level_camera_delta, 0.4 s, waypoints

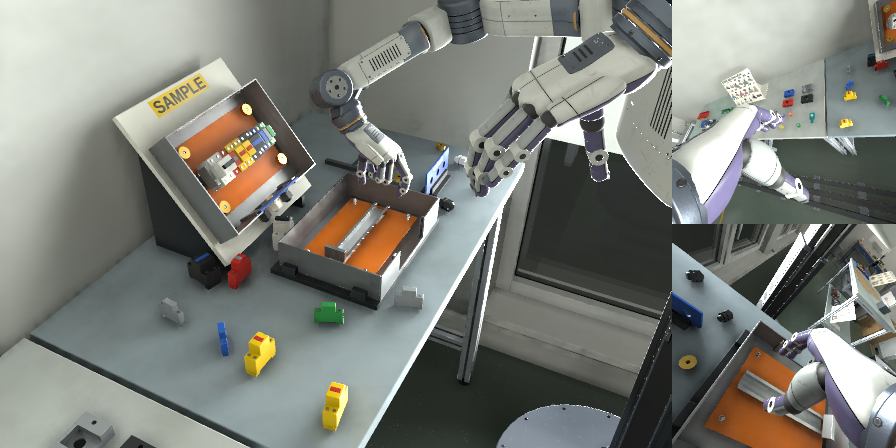R 93 720 1136, 1 100 2, 89 -1 -45, 69, tips 15 4 125, 24 86 126, 6 89 125, -10 40 66, -21 39 59. L 192 323 533, 0 100 0, 100 0 3, 96, tips 15 12 123, 21 -106 124, 4 -106 125, -13 -107 122, -28 -104 102. Base. Camera 837, 0 59 81, 100 0 0

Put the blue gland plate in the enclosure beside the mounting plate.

R561510576498502499469t500514499i500482500m500480500r500500500l500500500 L500500499500500500500
